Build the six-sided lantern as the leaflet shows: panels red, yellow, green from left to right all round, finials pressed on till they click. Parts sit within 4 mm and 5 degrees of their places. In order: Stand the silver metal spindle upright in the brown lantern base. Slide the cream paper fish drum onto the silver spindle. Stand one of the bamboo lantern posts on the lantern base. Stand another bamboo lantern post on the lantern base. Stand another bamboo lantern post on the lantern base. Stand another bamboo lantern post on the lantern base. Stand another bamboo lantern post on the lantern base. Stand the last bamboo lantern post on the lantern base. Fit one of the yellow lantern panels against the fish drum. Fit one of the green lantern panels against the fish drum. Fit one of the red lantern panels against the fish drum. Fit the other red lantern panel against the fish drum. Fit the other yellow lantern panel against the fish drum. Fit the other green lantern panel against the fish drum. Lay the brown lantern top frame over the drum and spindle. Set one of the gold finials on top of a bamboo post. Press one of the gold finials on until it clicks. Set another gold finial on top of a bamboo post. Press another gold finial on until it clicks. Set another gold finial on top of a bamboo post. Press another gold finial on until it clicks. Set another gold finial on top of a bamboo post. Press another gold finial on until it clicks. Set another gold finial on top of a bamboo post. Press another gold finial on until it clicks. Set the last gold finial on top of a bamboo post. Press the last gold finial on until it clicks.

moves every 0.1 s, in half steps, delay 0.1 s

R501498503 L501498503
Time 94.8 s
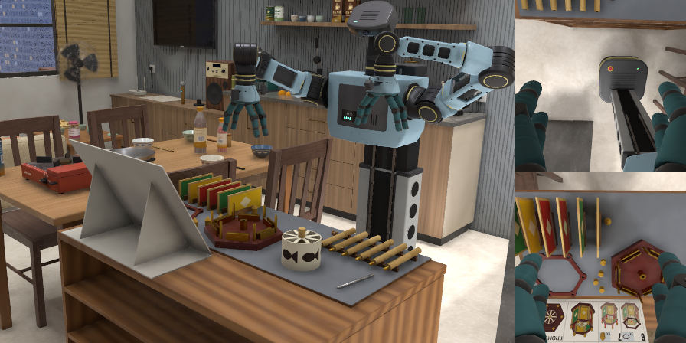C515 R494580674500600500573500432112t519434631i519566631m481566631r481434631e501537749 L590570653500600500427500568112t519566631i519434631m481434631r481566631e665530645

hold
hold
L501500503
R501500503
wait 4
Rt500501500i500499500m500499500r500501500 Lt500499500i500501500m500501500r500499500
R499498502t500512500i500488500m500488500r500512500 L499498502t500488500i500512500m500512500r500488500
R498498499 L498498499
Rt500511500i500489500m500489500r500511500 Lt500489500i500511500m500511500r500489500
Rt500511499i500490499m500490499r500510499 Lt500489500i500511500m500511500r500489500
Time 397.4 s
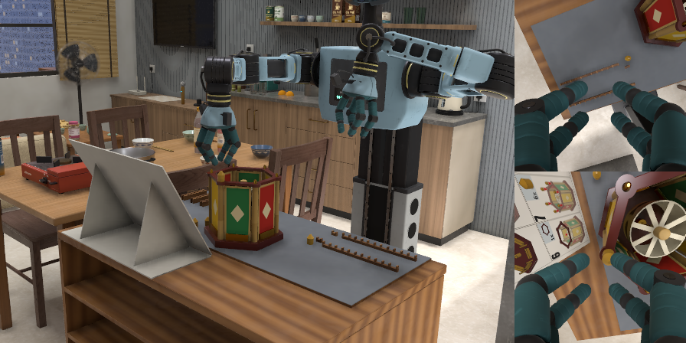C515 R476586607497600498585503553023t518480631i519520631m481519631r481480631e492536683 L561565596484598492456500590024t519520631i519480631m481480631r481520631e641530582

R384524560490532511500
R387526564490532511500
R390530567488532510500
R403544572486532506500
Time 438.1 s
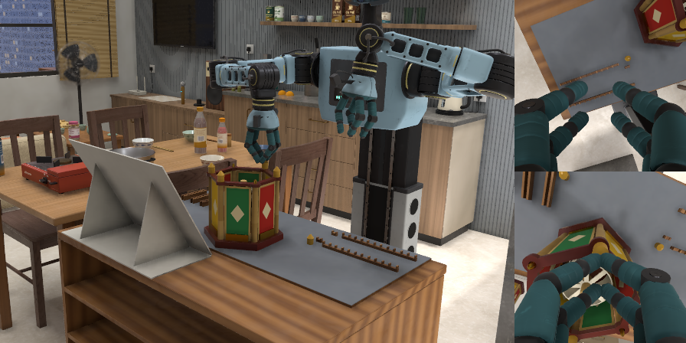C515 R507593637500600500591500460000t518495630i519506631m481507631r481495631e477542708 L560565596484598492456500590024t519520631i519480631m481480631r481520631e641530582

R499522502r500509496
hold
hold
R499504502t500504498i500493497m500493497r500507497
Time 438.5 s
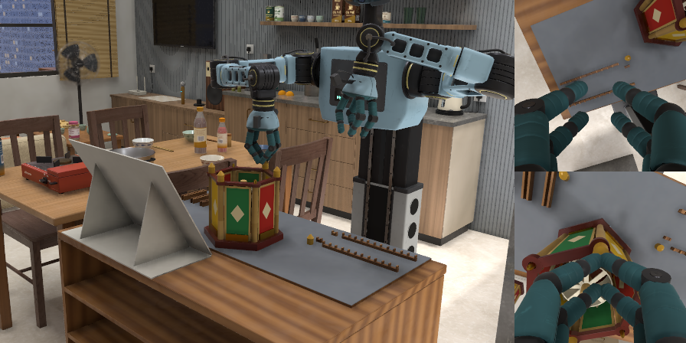C515 R507593637500600501591500460000t518496630i519507631m481507631r481495631e477542708 L561565596484598492456500590024t519520631i519480631m481480631r481520631e640530582

R499488502t500501499i500498499m500498499r500502499
R499470502t500499500i500501500m500501500r500499500
R501454507497498501500t500496500i500504500m500503500r500497500
R501452516497490501500t500487501i500513500m500512500r500487500
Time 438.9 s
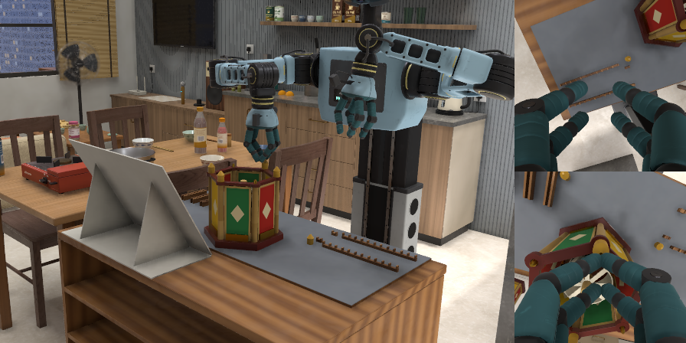C515 R506591637500600500591500460000t518495630i519507631m481508631r481494631e477542708 L560565596485599492456500590024t519520631i519480631m481480631r481520631e640530582

R501462525495482502500t500484501i500514500m500514500r500484500
R499478538493470501500i500512500
R495492545490462502500t500493500
R494500551490456502500
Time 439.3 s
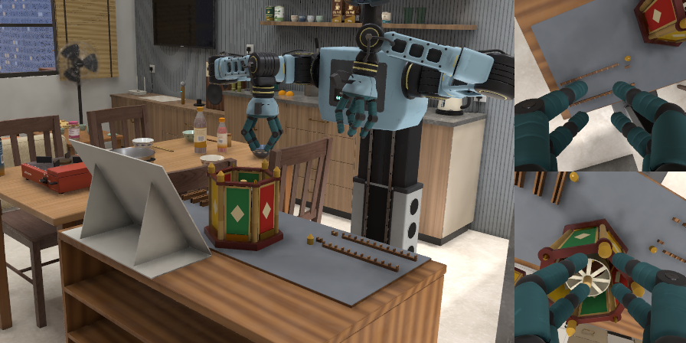C515 R506585641500600497596500471025t518479631i519521631m481521631r481479631e476539711 L560565596484598492456500590024t519520631i519480631m481480631r481520631e641530582

R495508554490454502500
R496514556491454500500
R499520555491454500500
R499530555489454499500
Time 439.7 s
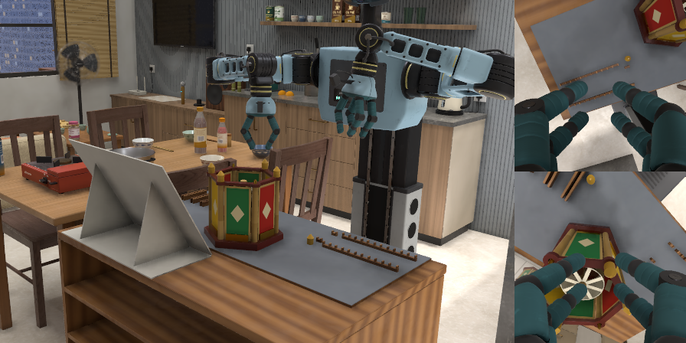C515 R505586650500600490600499497029t518478631i519523631m481522631r481477631e474541723 L560565596485599492456500590024t519520631i519480631m481480631r481520631e641530582

R500538554489454499500
R499550555490454497500
R497562555490454497500
R497582555490454497500e514516579
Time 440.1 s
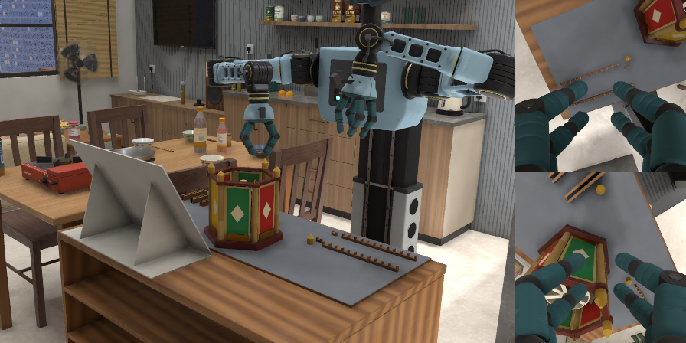C515 R505593659504599485597499524029t518478631i519523631m481522631r481477631e473544736 L560565596485598492456500590024t519520631i519480631m481480631r481520631e641530582

R498600553490456497500
R498616548493460496500
R501624543493466496500
R501628534495474497500
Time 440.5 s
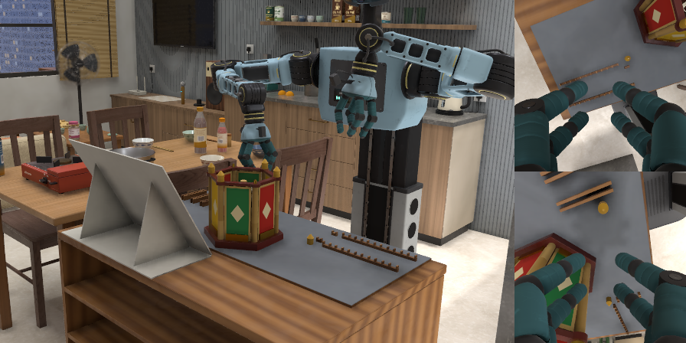C515 R504611667511598482588499548029t518478631i519523631m481522631r481477631e476547749 L560565596485598492456500590024t519520631i519480631m481480631r481520631e640530582

R500624527496480500500
R499602520497486501500
R501576512
R501544507
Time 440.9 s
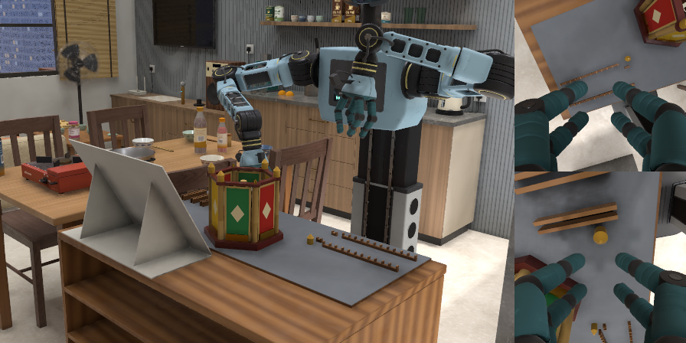C515 R504630671514597481581500558029t518478631i519523631m481522631r481477631e478553752 L560565596485599492456500590024t519520631i519480631m481480631r481520631e640530582

R503520504
hold
hold
hold
hold
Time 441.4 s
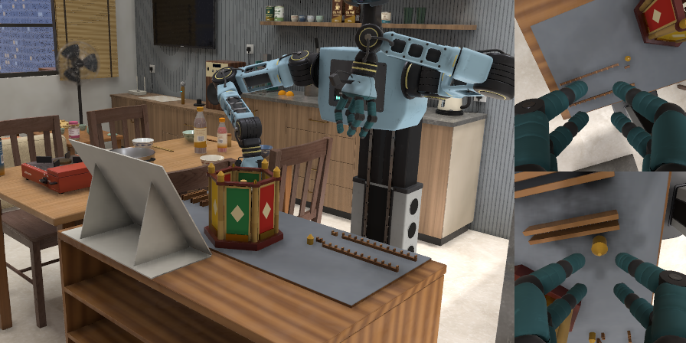C515 R504634672514597481581500559029t518478631i519523631m481522631r481477631e478555752 L560565596485599492456500590024t519520631i519480631m481480631r481520631e640530582

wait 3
R501512498498498499500
R501524498
R501534498
R502534501
R502522501
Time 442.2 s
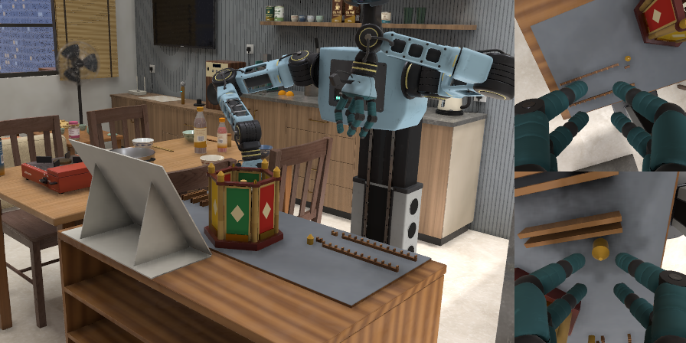C515 R504638671515597480581500559029t518478631i519523631m481522631r481477631e478556751 L560565596485598492456500590024t519520631i519480631m481480631r481520631e640530582

hold
hold
hold
R502502501t500504500i500496500m500495500r500505500
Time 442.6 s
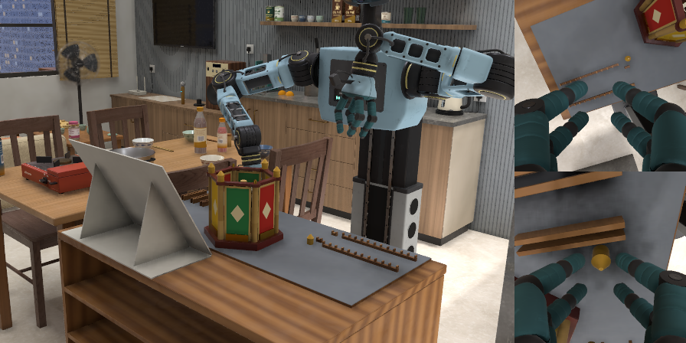C515 R504640671515597480581500559029t518478631i519523631m481522631r481477631e479557750 L560565596485598492456500590024t519520631i519480631m481480631r481520631e640530582

R502504501
Rt500504500i500496500m500495500r500505500
Rt500504500i500496500m500495500r500505500
Rt500504500i500496500m500495500r500505500
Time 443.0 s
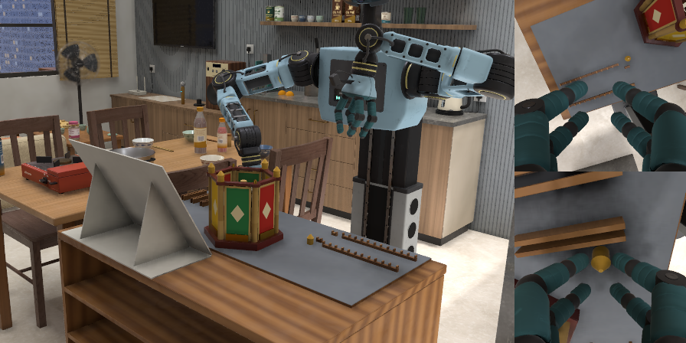C515 R504641671515597480581500559021t518482631i519519631m481518631r481482631e479557750 L560565596485599492456500590024t519520631i519480631m481480631r481520631e640530582

Rt500504500i500496500m500495500r500505500
Rt500504500i500496500m500495500r500505500
R501496503t500499500i500501500m500495500r500505500
R501480503t500499500i500501500m500495500r500505500
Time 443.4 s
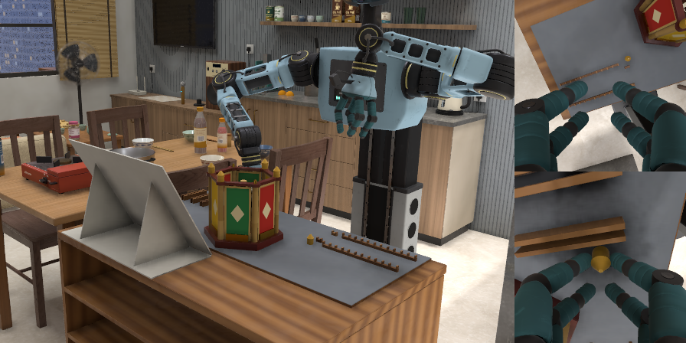C515 R504641671515597480581500559015t518485631i519517631m481512631r481488631e479557750 L560565596485599492456500590024t519520631i519480631m481480631r481520631e640530582

R500456500500502500500m500495500r500505500
R496424494500508500500m500495500r500505500
R496396487500514500500t500502499i500496499m500498499r500502499
R489378481500522500500t500506498i500491497m500494497r500507497e493456505
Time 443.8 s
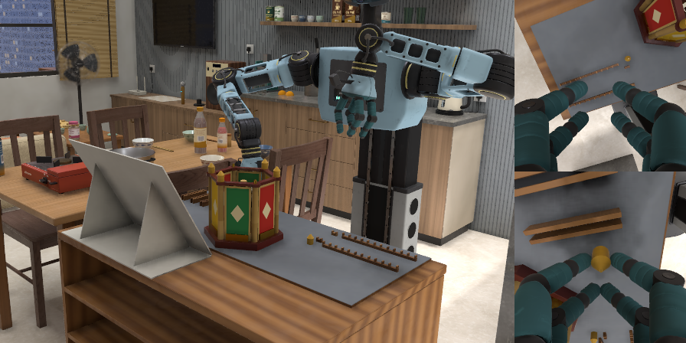C515 R504633670514597480582500557017t518484631i519518631m481507631r481493631e478555752 L560565596485599492456500590024t519520631i519480631m481480631r481520631e640530582

R488368476500526500500t500505500i500495500m500497500r500503500
R486364475501530498500t500502500i500497499m500496499r500504499
R485362472501532498500t500504498i500492497m500491496r500509496
R480366465501534498500t500507496i500486494m500486493r500513493
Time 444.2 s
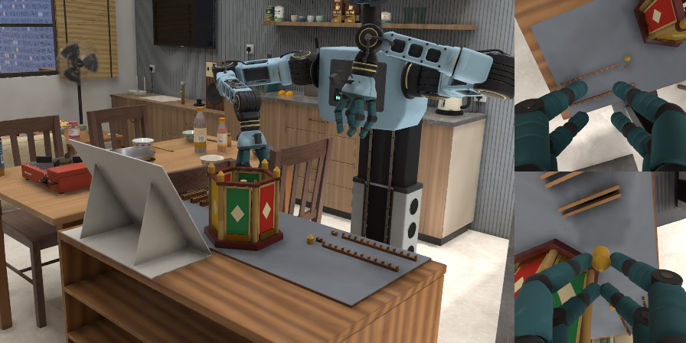C515 R501611666511597478590500544015t518486631i519516632m481507631r481493632e477548753 L560565596485599492456500590024t519520631i519480631m481480631r481520631e640530582

R474372453500538500500r500513493
R465394437500542500500t500508497
R456420424500546500500r500513494
R450458414500546500500
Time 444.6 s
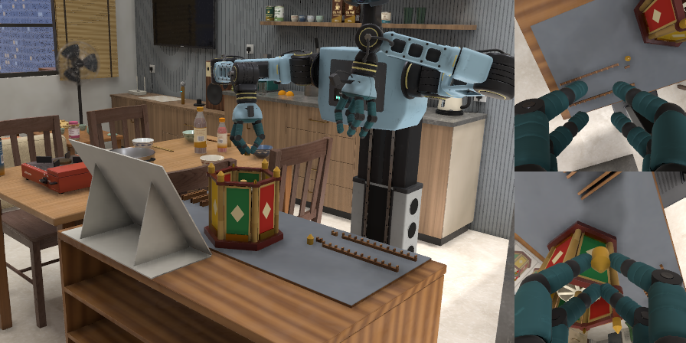C515 R496591658505597476597500522013t518486630i519515631m481506631r481495631e475543747 L560565596485598492456500590024t519520631i519480631m481480631r481520631e640530582

R448490413500544500500e491494417
R458514427500536500500
R471524447497528501500
R483520471
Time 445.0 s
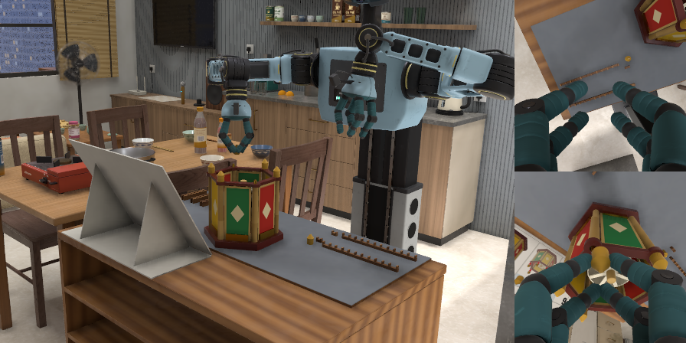C515 R488589644501597476600499499013t518486630i519515631m481506631r481495631e473542733 L560565596485599492456500590024t519520631i519480631m481480631r481520631e640530582

hold
hold
hold
hold
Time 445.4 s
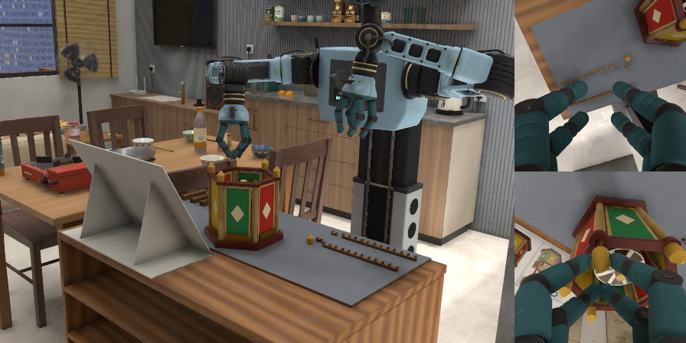C515 R486591642499597475600500494013t518486630i519515631m481506631r481495631e473543731 L560565596485598492456500590024t519520631i519480631m481480631r481520631e641530582

hold
R500502500
R501506503
R501512503
R501514503
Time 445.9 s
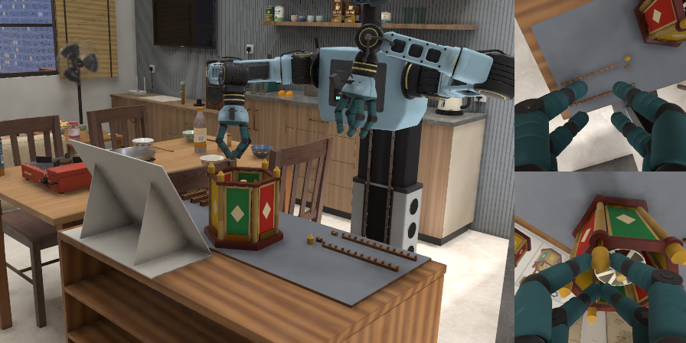C515 R486592642499597475600500494013t518486630i519515631m481506631r481495631e473543731 L560565596485599492456500590024t519520631i519480631m481480631r481520631e640530582

R502516501
R502516501
R502516501
hold
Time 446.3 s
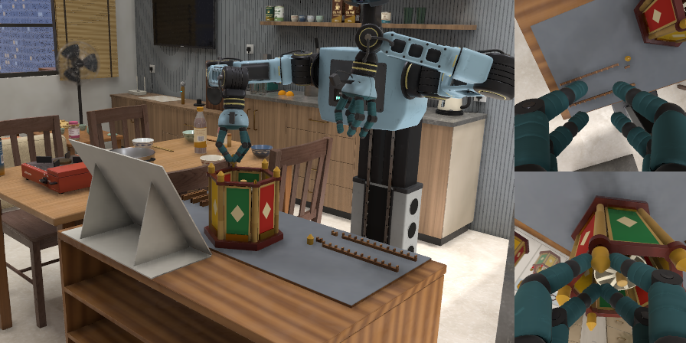C515 R486595642499597475600500494013t518486630i519515631m481506631r481495631e473544731 L560565596485599492456500590024t519520631i519480631m481480631r481520631e640530582

hold
hold
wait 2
R501502503t500506498i500490496m500490495r500510495
Rt500502500i500497499m500497499r500503499
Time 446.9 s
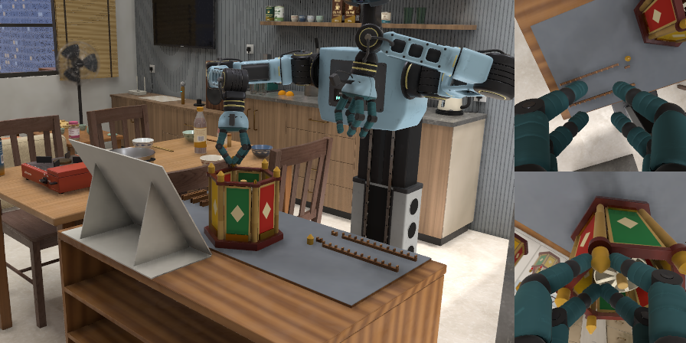C515 R486596641499597475600500494013t518486630i519515631m481506631r481495631e473545731 L560565596485599492456500590024t519520631i519480631m481480631r481520631e640530582

R501502503t500499500i500501500m500501500r500499500
Rt500497500i500503500m500503500r500497500
R502488501503500499500t500495500i500505500m500505500r500495500
R502478501504500500500t500491500i500508500m500513500r500487500
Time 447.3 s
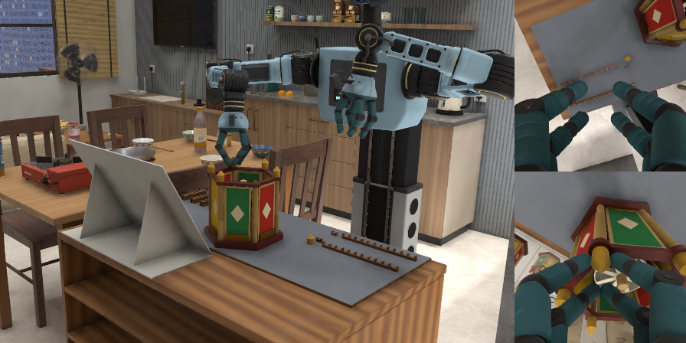C515 R486596642499597475600500494018t518484630i519517631m481508631r481492631e473545731 L560565596485599492456500590024t519520631i519480631m481480631r481520631e640530582

R503474499512500499500t500495500i500504500
R503478499521500499500t500499500i500501500
R502482496528502498500
R502484496531500500500r500498500
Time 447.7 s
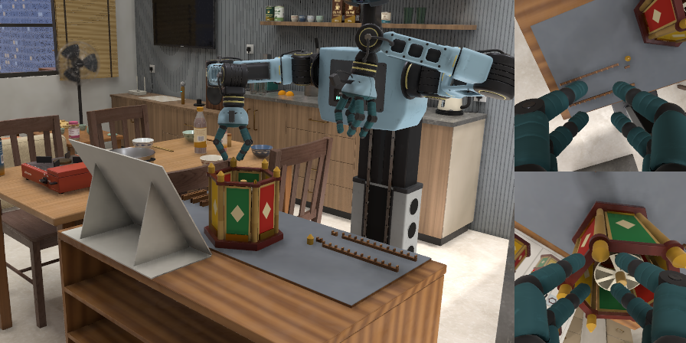C515 R486592642499599483600499494028t518478631i519522631m481520631r481481631e473544727 L560565596485598492456500590024t519520631i519480631m481480631r481520631e640530582

R502488496530500499500m500501500
R503490499522500500500
R502494501513500500500
hold
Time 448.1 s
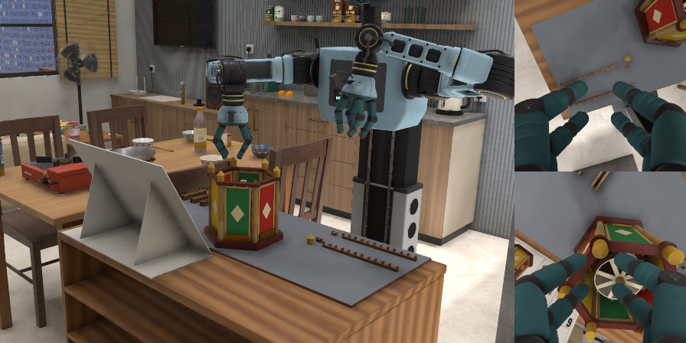C515 R486590641500600499600500493026t518479631i519522631m481521631r481479631e474542718 L560565596485599492456500590024t519520631i519480631m481480631r481520631e640530582

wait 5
R501500503
hold
hold
R501500503t500504501i500495501m500494500r500506500
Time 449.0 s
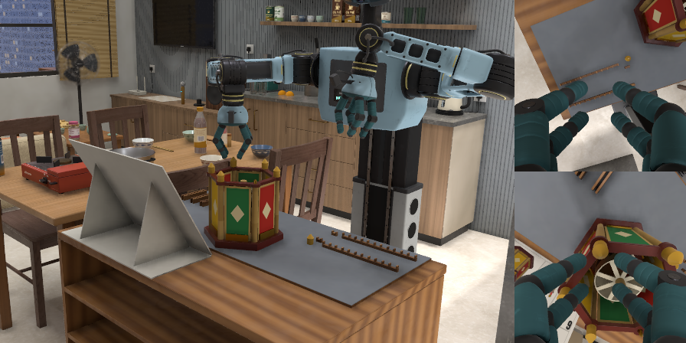C515 R486590641500600500600500494026t518479631i519522631m481521631r481479631e475541717 L560565596485598492456500590024t519520631i519480631m481480631r481520631e641530582

R500502504i500495501
Rt500504500i500495500m500494500r500506500
Rt500506500i500494500m500494500r500506500
Rt500506500i500493500m500494500r500506500
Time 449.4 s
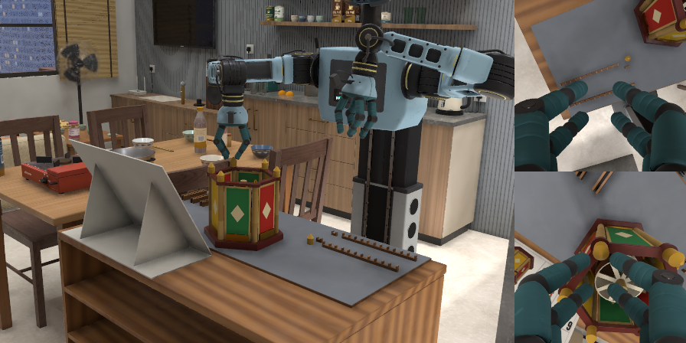C515 R486591641500600500600500494017t518483631i519517632m481515631r481485631e474541717 L560565596485599492456500590024t519520631i519480631m481480631r481520631e641530582

Rt500505500i500494500m500494500r500506500
Rt500506500i500494500m500494500r500506500
R504500502t500506500i500494500m500494500r500506500
R504506502t500506500i500494500m500495500
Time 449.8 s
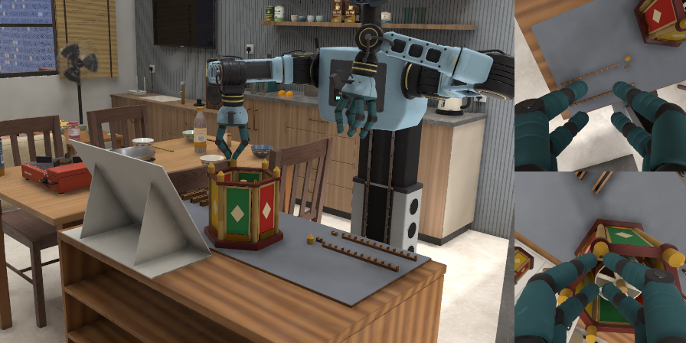C515 R486591641500600500600500494003t518490631i519510632m481508631r481492632e474541717 L560565596485599492456500590024t519520631i519480631m481480631r481520631e641530582

R502514501t500503499i500495498m500495498r500505498
R501518503t500511494i500483491m500482491r500518491
R501520503t500513493i500480489m500478488r500522488
R501520503t500507497i500488495m500486493r500514493
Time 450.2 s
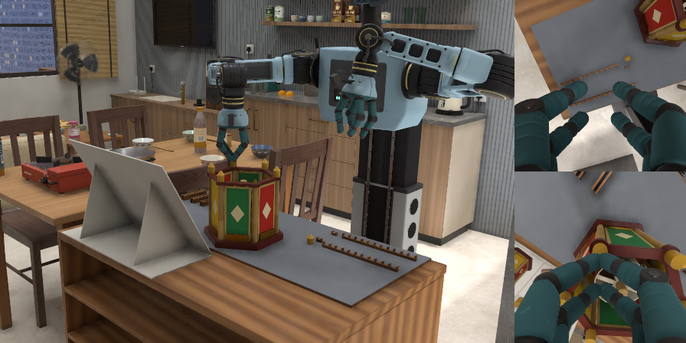C515 R486592641500600500600500494000t518495630i519505630m481505631r481494631e474542717 L560565596485598492456500590024t519520631i519480631m481480631r481520631e641530582

R499524502t500504499i500493498m500490496r500510496
Ri500492497
hold
hold
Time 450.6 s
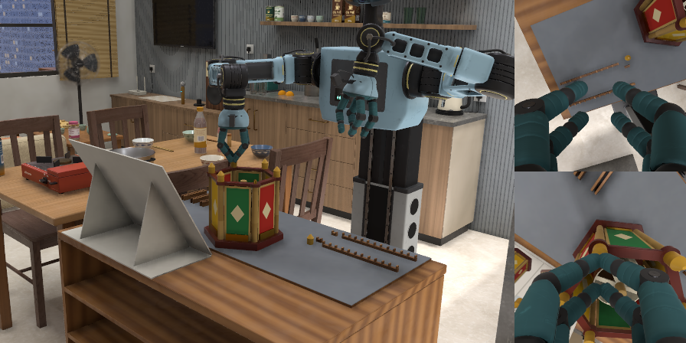C515 R486593641500600501600500494000t518495630i519505630m481506632r481494632e475542716 L561565596484598492456500590024t519520631i519480631m481480631r481520631e640530582

hold
hold
R498504504t500504499i500494498m500492497r500508497 L493516505502500496500t500503500i500498500m500498500r500503500
R498488504t500501500i500498500m500497499r500503499 L486536511505500491500
R496470504t500499500i500501500m500501500r500499500 L477564520508500484500
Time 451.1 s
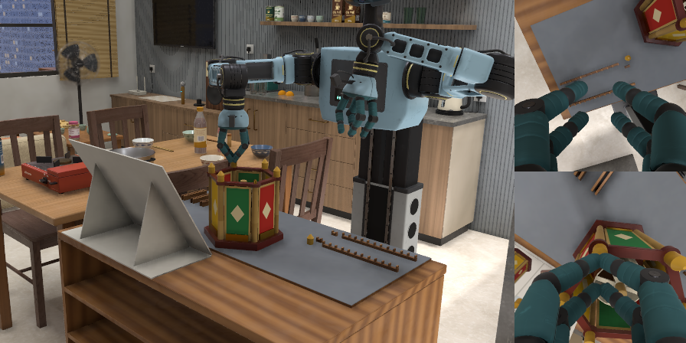C515 R486593641500600501600500494000t518495630i519505630m481506632r481494632e475543716 L561566596485599493456500590025t519520631i519479631m481479631r481520631e640530582

R493456510t500497500i500503500m500503500r500497500 L470586528511500479500
R484454528504498500500t500487500i500513500m500513499r500487499 L468604536514500473500
R472462551511496501500t500485500i500515500m500516499r500484499e494480526 L468612540514500471500
R450476576517498502500i500513500m500513499r500487499e493482544 L466616541515500470500
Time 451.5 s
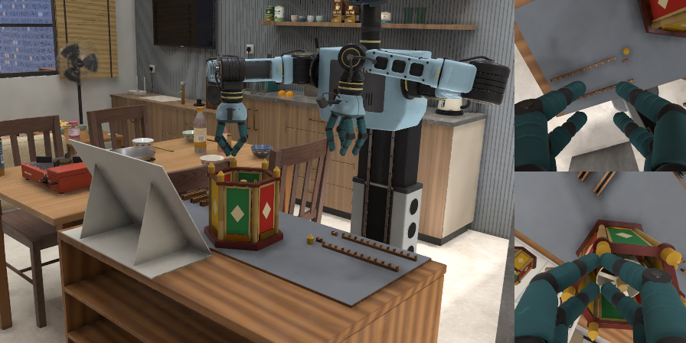C515 R485588643500600501600500494002t518490631i519509631m481510632r481490632e474541718 L556579600497600499456500590029t519523631i519478631m481478631r481522631e631534581

R432490594519502503500t500494500i500508500e493484557 L464618540515500470500
R419500602514510507500 L463620537514500471500
R415504605506520510500 L464622536514500473500
R426508610501530507500t500499500 L467622535513500475500
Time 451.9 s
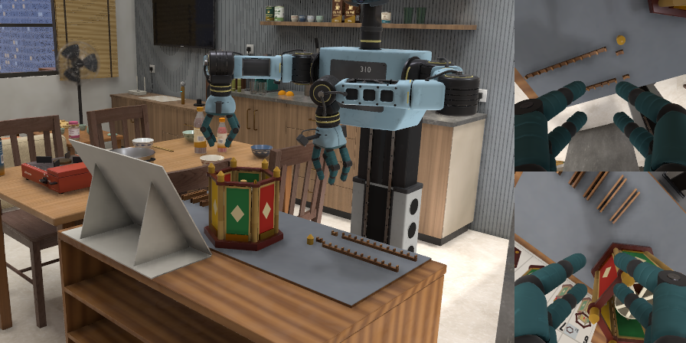C515 R475585657498599510600502493027t518478631i519522631m481522631r481477631e473538728 L550599606515598508456500590029t519523631i519478631m481478631r481523631e615542581

R442514614498536499500 L470624532512500477500e418560534
R463516618502540492500 L474620529511500479500e419554540
R478516614508538488500 L477614524510500480500e428554544
R491514597512532490500 L482592518507500486500
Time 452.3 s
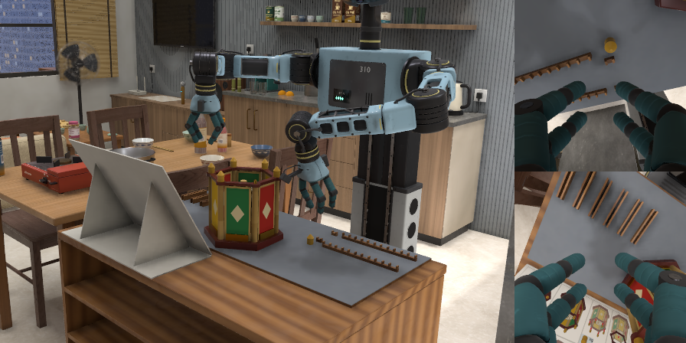C515 R464587676499600510597503474029t518477631i519522631m481523631r481477631e475539746 L545620612531594515456500590029t519523631i519478631m481478631r481523631e601552587

R499510573511522492500 L487568512505500491500
R503506542509512496500 L495540506
hold
R504498504503502499500
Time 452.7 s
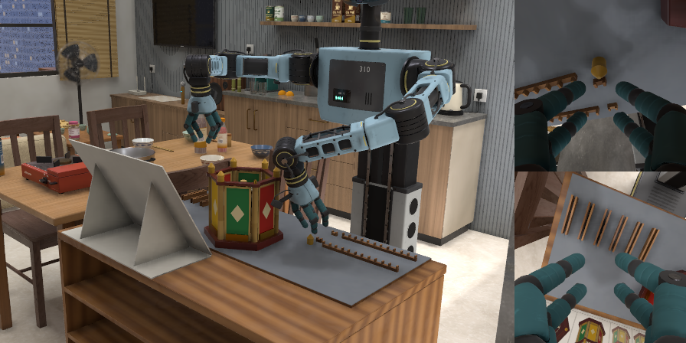C515 R462589690506599514592500460029t518477631i519522631m481523631r481477631e478539756 L542633615538590519456500590029t519523631i519478631m481478631r481523631e593559593

hold
hold
hold
hold
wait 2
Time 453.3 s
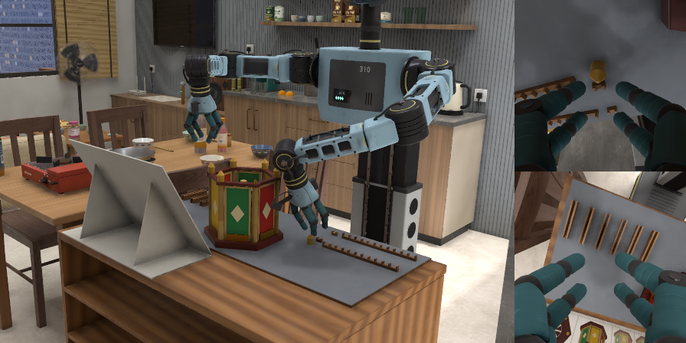C515 R462589690507599516591500460029t518477631i519522631m481523631r481477631e478539756 L542634615538591519456500590029t519523631i519478631m481478631r481523631e593559593

R505498498
hold
R504498500
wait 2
L506512501
L507524499501502498500
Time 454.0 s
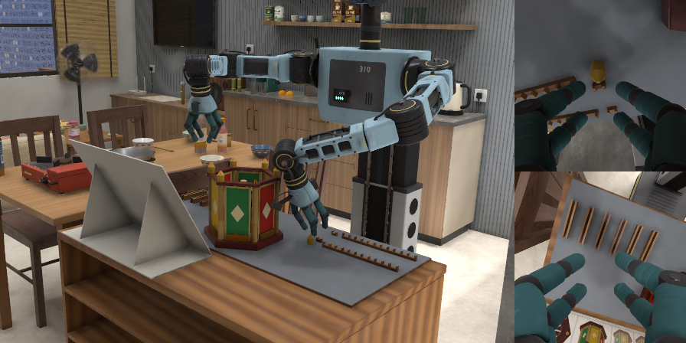C515 R463589690507599516591500460029t518477631i519522631m481523631r481477631e478539756 L542634615538591519456500590029t519523631i519478631m481478631r481523631e593559593

L507534499
L505534498
L504524500
L504512500499500502500
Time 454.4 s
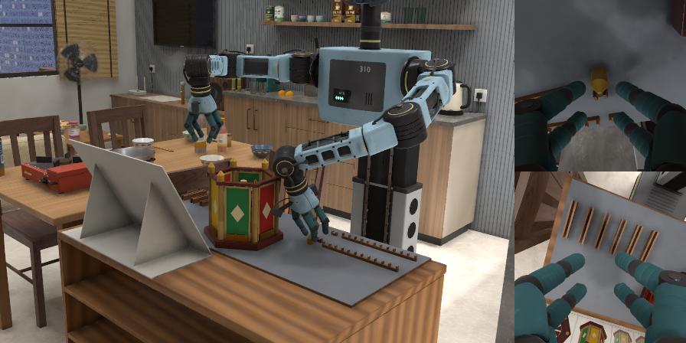C515 R463589690507599516591500460029t518477631i519522631m481523631r481477631e478539756 L543638615539590519456500590029t519523631i519478631m481478631r481523631e592561594

hold
hold
hold
L502502501t500495500i500506500m500506500r500495500
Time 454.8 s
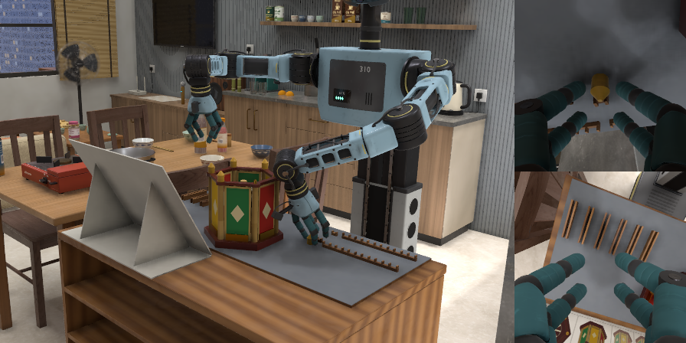C515 R463589690507599516591500460029t518477631i519522631m481523631r481477631e478539756 L543640615538590519456500590029t519523631i519478631m481478631r481523631e593562594

hold
L502502501t500495500i500506500m500506500r500495500
Lt500495500i500506500m500506500r500495500
Lt500495500i500506500m500506500r500495500
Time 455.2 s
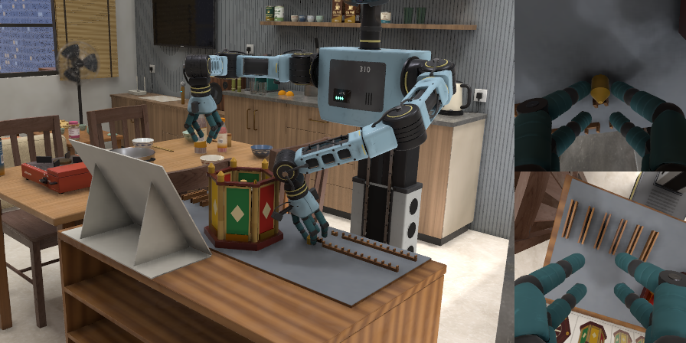C515 R463589690507599516591500460029t518477631i519522631m481523631r481477631e478539756 L543640615538590519456500590018t519518631i519484631m481483631r481518631e592562595

Lt500498500i500503500m500506500r500495500
Lt500501500i500501499m500506500r500495500
L503496499m500506500r500495500
L503482499m500506500r500495500
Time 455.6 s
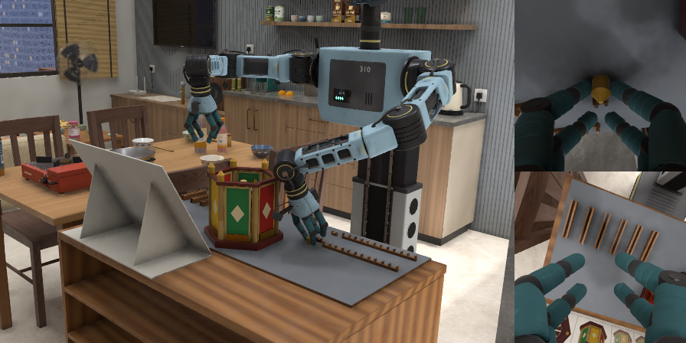C515 R463589690507599516591500460029t518477631i519522631m481523631r481477631e478539756 L543640615538591519456500590016t519517631i519485632m481490631r481512631e592562595

L504464497500502500500r500495500
L505452489498508499500r500495500
L508448479499518497500t500498499i500502499m500503499r500498499
L511454465498528495500t500494498i500507498m500508496r500494497
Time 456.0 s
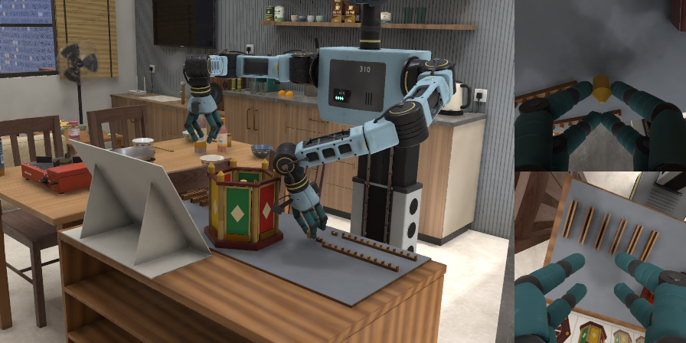C515 R463589690507599516591500460029t518477631i519522631m481523631r481477631e478539756 L543635614539591517459500591016t519517631i519485631m481494632r481508632e593560593

L510460454498538495500t500491497i500512495m500513493r500490494
L508466448498544495500t500491497i500514495m500514493r500488494
L507468445496546494500
L507468443496546494500e487470500
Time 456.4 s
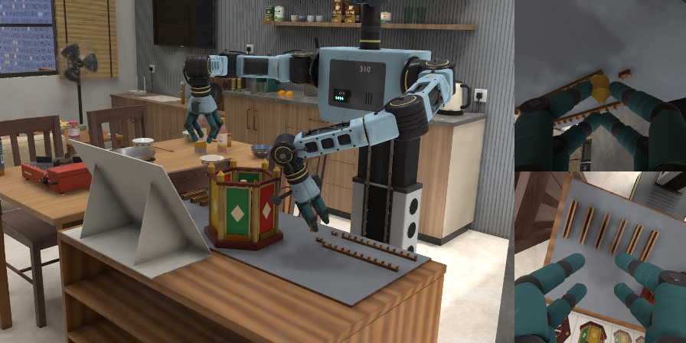C515 R463589690507599516591500460029t518477631i519522631m481523631r481477631e478539756 L544628606544590507480502598013t519515631i519486631m481496631r481507630e593556592

L503466441496546494500
L499466439496546494500
L497466440496546494500
L492466440496546494500
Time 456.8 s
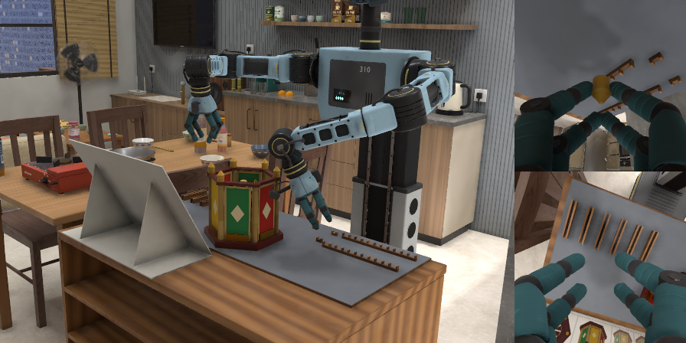C515 R463589690507599516591500460029t518477631i519522631m481523631r481477631e478539756 L544623595547588493507504600013t519515631i519486631m481496631r481507630e591551592

L490466441496546494500
L487464442496546494500
L485464441496546494500
L481464441496546496500
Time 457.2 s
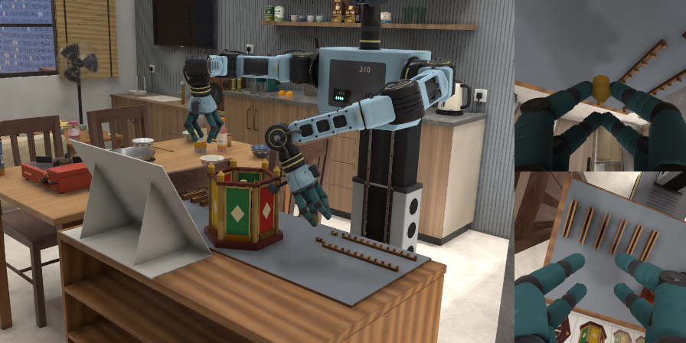C515 R463589690507599516591500460029t518477631i519522631m481523631r481477631e478539756 L542617585547586479533505594013t519515631i519486631m481496631r481507630e590547592

L478464442496546496500
L472462441495546497500e486474506
L465458442494546499500e485468508
L449446441493544505500
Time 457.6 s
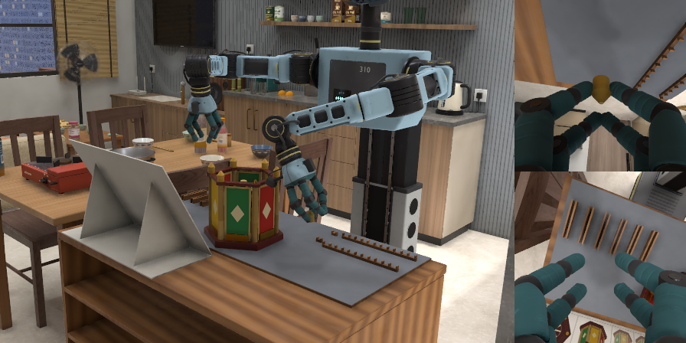C515 R463589690507599516591500460029t518477631i519522631m481523631r481477631e478539756 L537611574542584466557505582013t519515631i519486631m481496631r481507630e588543593

L436432441491540513500
L426422447491532522500
L421418458490524529500
L420422482493526528500
